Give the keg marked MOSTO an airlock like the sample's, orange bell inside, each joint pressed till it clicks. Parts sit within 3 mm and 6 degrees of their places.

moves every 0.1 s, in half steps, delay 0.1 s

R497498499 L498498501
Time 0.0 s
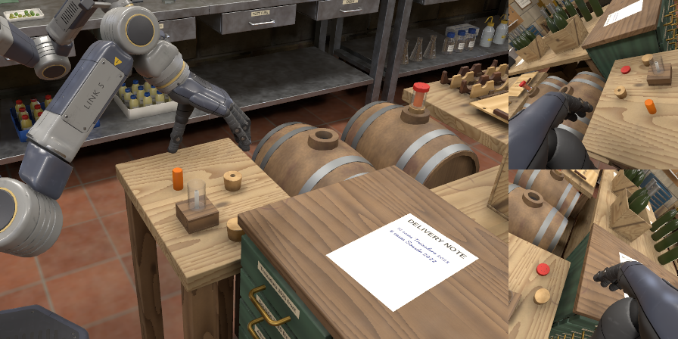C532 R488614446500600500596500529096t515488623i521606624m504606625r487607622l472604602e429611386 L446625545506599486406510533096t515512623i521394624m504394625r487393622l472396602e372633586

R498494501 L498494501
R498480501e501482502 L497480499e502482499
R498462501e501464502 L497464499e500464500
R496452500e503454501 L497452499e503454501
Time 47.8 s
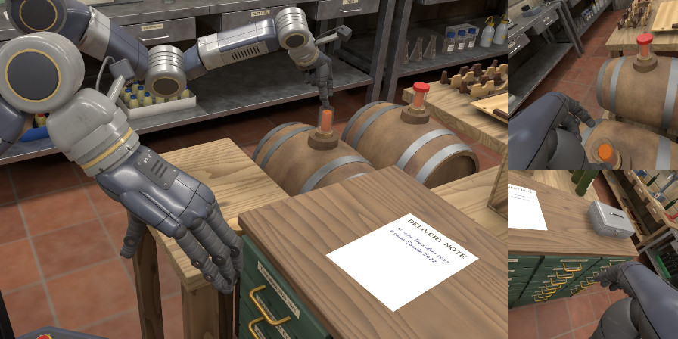C532 R488599357500600500598500479096t515488623i521606624m504606625r487607622l472604602e407596333 L554636547530595491472499404040t515492625i515416626m507456569r491459561l478460555e458617531

Lm500500504r500500502l500500502
Lr500500502
L497500499500502500500t500504500i500495500
L492500497506508500500t500513500i500487500r500500502l500500501
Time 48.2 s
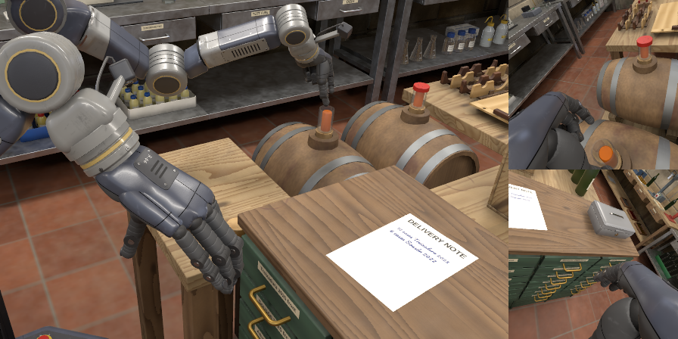C532 R488599357500600500598500479096t515488623i521606624m504606625r487607622l472604602e407596333 L554635547530595491472499404041t515492625i515415626m507457574r490460564l478460558e458617531

L487502495512516502500t500520498i500480498
L484506492516524502500
L481508491518528501500l501501501
L480508489520528500500
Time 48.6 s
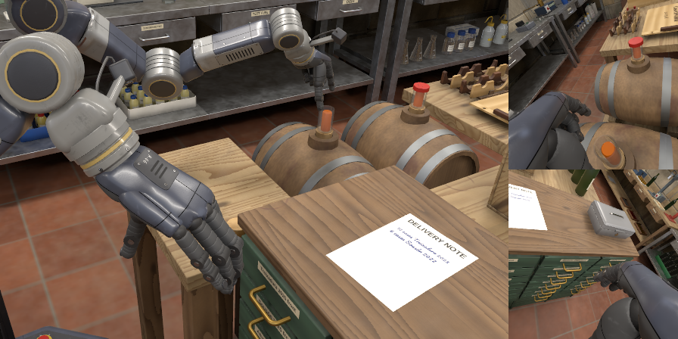C532 R488599357500600500598500479096t515488623i521606624m504606625r487607622l472604602e407596333 L552637546528596496458508409070t515510623i515395624m507457574r490460566l478460559e453622532

L480506489520528500500
L482506488520530500500
L482508488520530500500
L480508489518528501500e466518512
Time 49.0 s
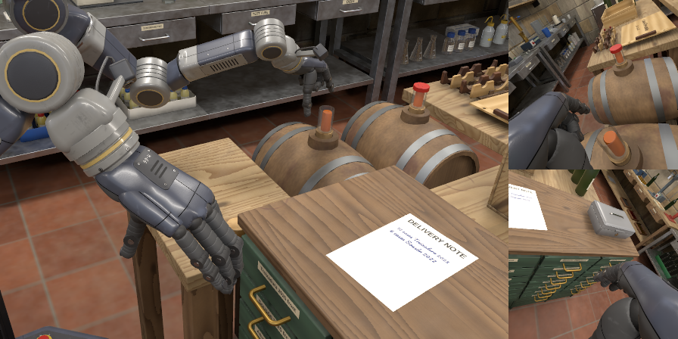C532 R488599357500600500598500479096t515488623i521606624m504606625r487607622l472604602e407596334 L548638544527596505439521423072t515512623i515394624m507457574r491460566l479461559e445628534

L480508489518528501500e466516512
L480508489520528500500e464520508
L481510491520528500500
L484518492515524500500
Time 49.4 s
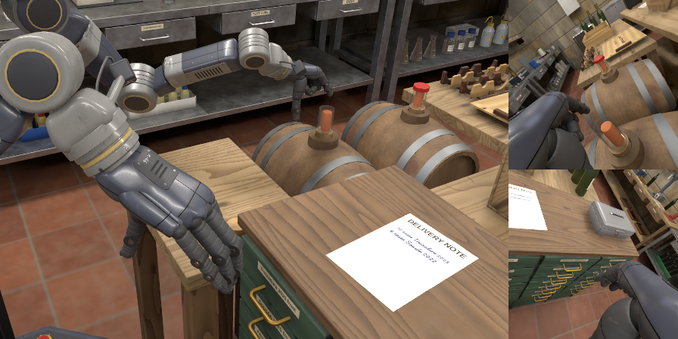C532 R488599357500600500598500479096t515488623i521606624m504606625r487607622l472604602e407596334 L544641541529595513424531442072t515512623i515394624m507457574r491460566l479461559e437632536

L486524493511520500500
L491516495506512500500
L496504500
hold
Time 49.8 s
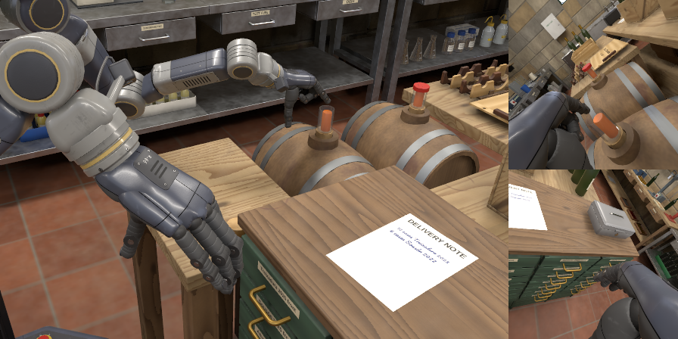C532 R488599357500600500598500479096t515488623i521606624m504606625r487607622l472604602e407596334 L542644540530594517418535455072t515512623i515394624m507457574r491460566l479461559e432635536

hold
hold
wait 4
L503508492500490500500
L509516485500482500500
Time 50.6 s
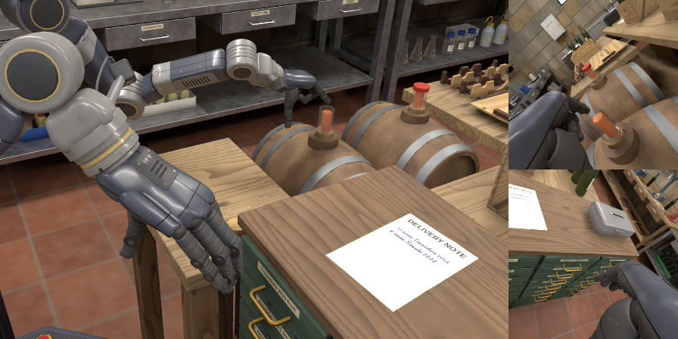C532 R487599357500600500598500479096t515488623i521606624m504606625r487607622l472604602e407596334 L542645540530594517419534452072t515512623i515394624m507457574r491460566l479461559e433635535

L509516485500480500500
L504514490500480500500
L500514496500488500500
L499512498500496500500
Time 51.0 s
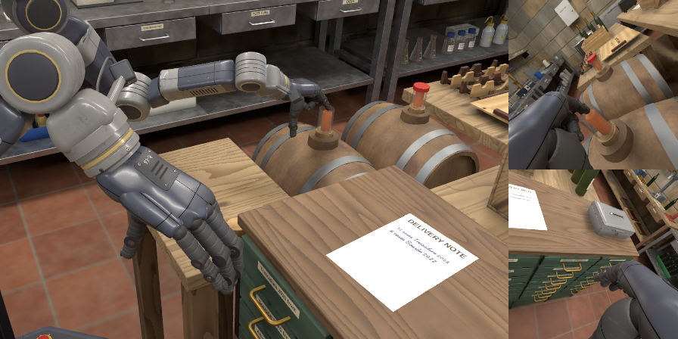C532 R488599357500600500598500479096t515488623i521606624m504606625r487607622l472604602e407596334 L544649537527594521426534442072t515512623i515394624m507457574r491460566l479461559e437634532

L498506501
L501504502
L503502503
L502502504500502500500i500502501
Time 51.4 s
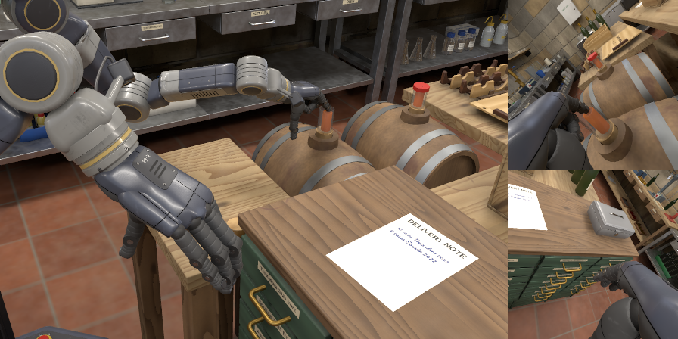C532 R487599357500600500598500479096t515488623i521606624m504606625r487607622l472604602e407596334 L544650537527594521427535442072t515512623i515393623m507457574r491460566l479461559e438634532

L497502508500512500500i501503501
L491502515499522503500
L489502515499528503500
L490502517498530501500i500504501e471502525
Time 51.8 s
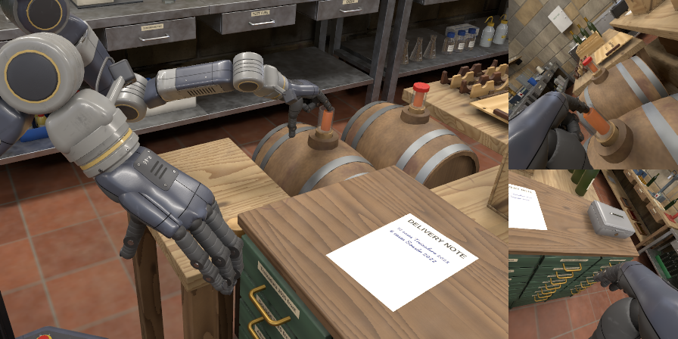C532 R487599357500600500598500479096t515488623i521606624m504606625r487607622l472604602e407596334 L543650539530594518419535453072t515512623i515393623m507457574r491460566l479461559e433636534

L490502517498528501500
L492502516500526500500
L493502509500516500500
L493502505498506501500i501503501
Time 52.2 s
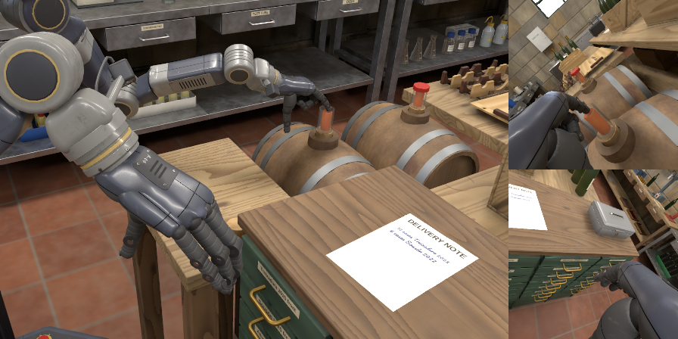C532 R487599357500600500598500479096t515488623i521606624m504606625r487607622l472604602e407596334 L542649542533594512412535468072t515512623i515394623m507457574r491460566l479461559e428636538

L494502500
L494502500
L494498500
L496494500501498502500i500505501
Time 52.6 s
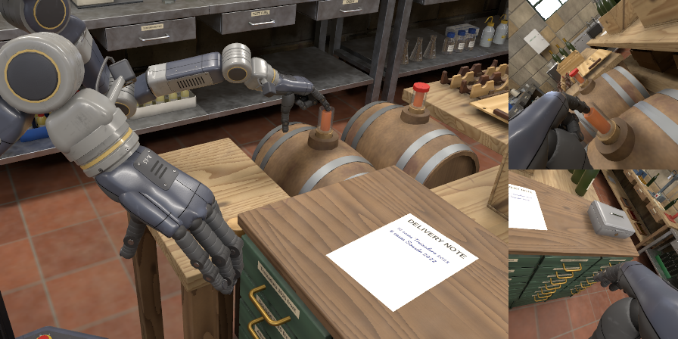C532 R488599357500600500598500479096t515488623i521606624m504606625r487607622l472604602e407596334 L541649542533594511412535468072t515512623i516394623m507457574r491460566l479461559e427636538

L500486496501490502500i500507502
L503480492500484500500i500508502
L502478490500480500500i500504502
L499478492500480500500i499496499
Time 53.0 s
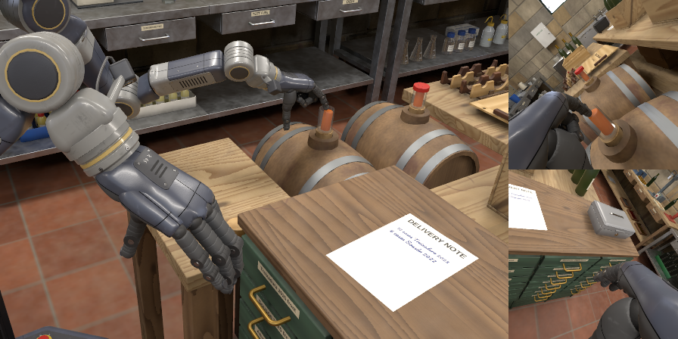C532 R488599357500600500598500479096t515488623i521606624m504606625r487607622l472604602e407596334 L542646541531594515416534459068t515512623i516402625m507457574r491460566l479461559e431635537

L498486494500488500500i499493498
hold
L498498501
hold
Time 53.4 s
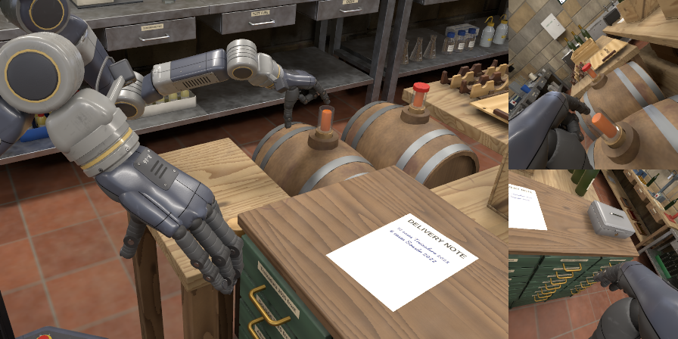C532 R488599357500600500598500479096t515488623i521606624m504606625r487607622l472604602e407596334 L542644540530594517418534454071t515512623i515395623m507457574r491460566l479461559e433635536

hold
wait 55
L490478482496496500500t500488502i500511502
L481462460489492500500t500483502
L472484438485490500500i500510501e509502485
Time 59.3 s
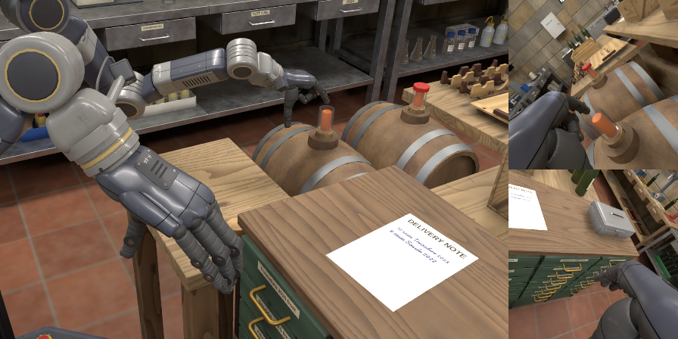C532 R488599357500600500598500479096t515488623i521606624m504606625r487607622l472604602e407596334 L541641537530594515419533452063t515507624i515400625m507457574r491460566l479461559e434635535

L465518421481486501500t500495500i500506500
L463536416479484502500t500497500i500505500
L463538416478484500500t500496500i500505501
L464538418478484500500t500490500i500508501m500500498r500500498l500500498
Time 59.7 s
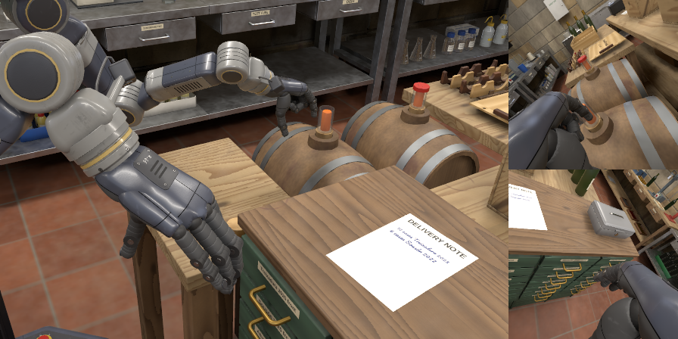C532 R488599357500600500598500479096t515488623i521606624m504606625r487607622l472604602e407596334 L533646519528596504425524439048t515496625i515409625m507457574r491460566l479461559e432639527

L464538418479486502500t500498500i500503500m499500500r499500500l500499500e493514468
L463538416479486502500t500495500i500507500m500500498r500500498l500500499e495512472
L463538416478484500500t500505500i500497500m500500501r500500501l500500501e494512470
L464538418478484500500
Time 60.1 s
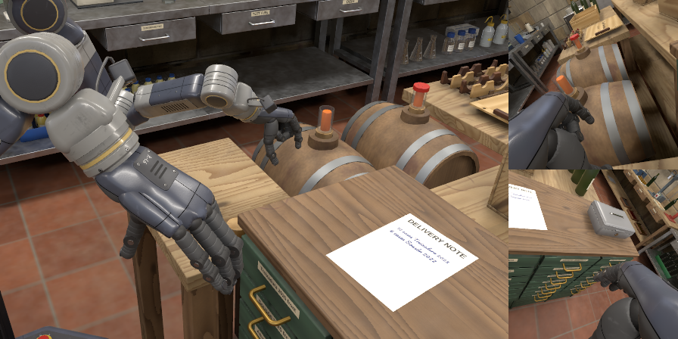C532 R488599357500600500598500479096t515488623i521606624m504606625r487607622l472604602e407596333 L525654500528596491433513427039t515490625i515416626m506456573r490460565l479461559e430643520

L465538421479486502500
L471542436484488502500
L478544453487492501500
L487528475492496501500
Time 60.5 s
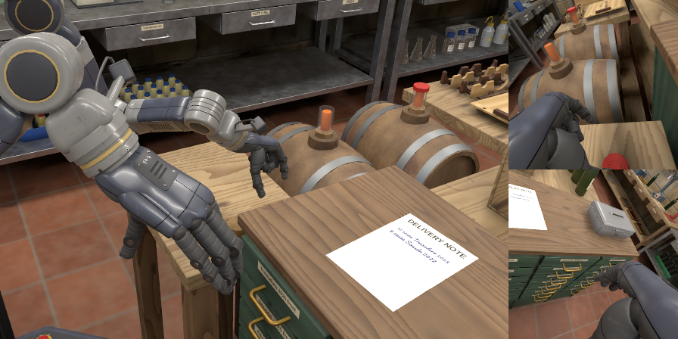C532 R488599357500600500598500479096t515488623i521606624m504606625r487607622l472604602e407596334 L519664484529594481441502420045t515495625i515412626m506457574r490460566l479461559e427645514

L495508493
L499500503
hold
hold
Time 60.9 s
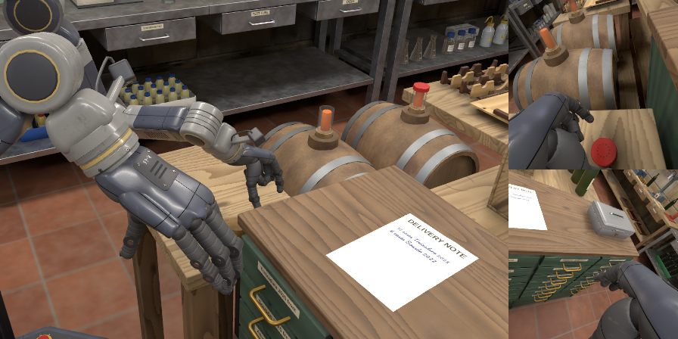C532 R488599357500600500598500479096t515488623i521606624m504606625r487607622l472604602e407596334 L518666481528594479441500419045t515495625i515412626m506456574r490460566l479461559e427645514

hold
L499498503
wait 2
L500522500t500497500i500501500
L500542500t500496500i500502500
L498544501
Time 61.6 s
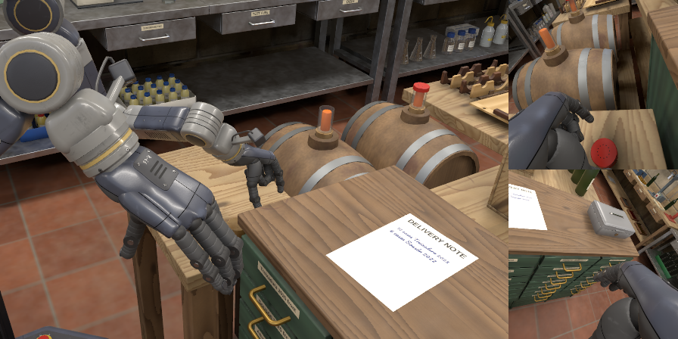C532 R488599357500600500598500479096t515488623i521606624m504606625r487607622l472604602e407596334 L518669481528594479441500419044t515494625i515412626m506456574r490460566l479461559e425646513

L498534501t500497500
L498522501t500497500i500502500
L498512501t500497500
Lt500497500
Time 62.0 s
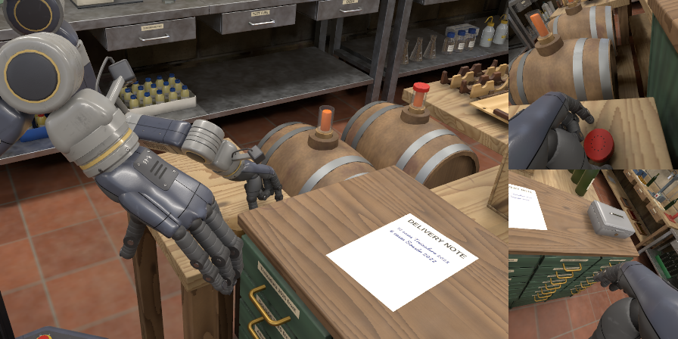C532 R488599357500600500598500479096t515488623i521606624m504606625r487607622l472604602e407596334 L518676481528594479441500419039t515490625i515414626m506456574r490460566l479461559e423646513

Lt500497500i500502500
Lt500497500
Li500502500
Lt500497500i500502500
Lt500497500
Lt500497500i500502500
Lt500502500i500503500
Lt499502500
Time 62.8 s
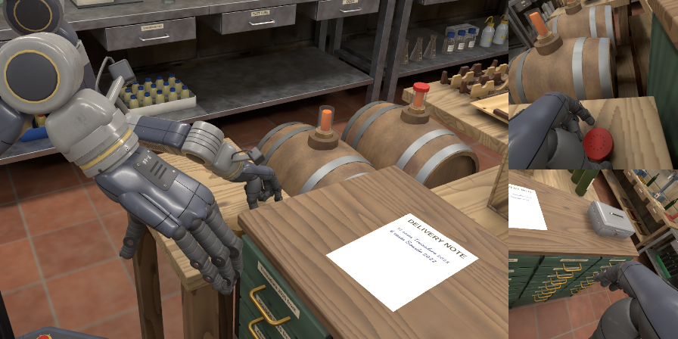C532 R488599357500600500598500479096t515488623i521606624m504606625r487607622l472604602e407596334 L518676481528594479441500419035t516488625i515419626m506456574r490460566l479461559e423646513

Li500503500
Li500504500
Lt499506500i500495500
Lt499509499i500491499
Lt499510499i500489499
Lt500508499
Li500499500
